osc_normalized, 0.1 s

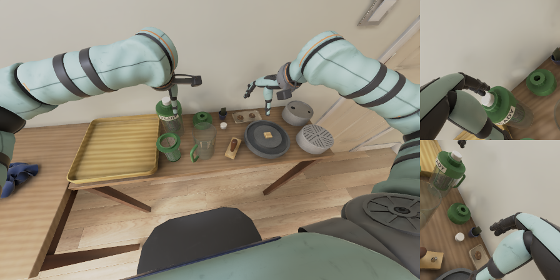R 443 -248 253, -1 0 -100, 94 35 -1, 81, tips 13 -10 103, 18 89 104, 3 90 105. L 494 14 261, -1 0 -100, -100 0 1, 81, tips 13 10 103, 18 -89 104, 3 -90 105. Base. Camera 128 -19 563, 54 -13 -83, -21 -98 2

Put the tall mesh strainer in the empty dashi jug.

[-0.009, 0.002, 0.004, 0.000, 0.000, 0.000, -1.00, 0.000, 0.000, 0.000, 0.000, 0.000, 0.000, 0.000, 0.000, 0.000, -0.009, 0.002, 0.004, 0.000, 0.000, 0.000, -1.00, 0.000, 0.000, 0.000, 0.000, 0.000, 0.000, 0.000, 0.000, 0.000, -0.003, 0.001, 0.000]
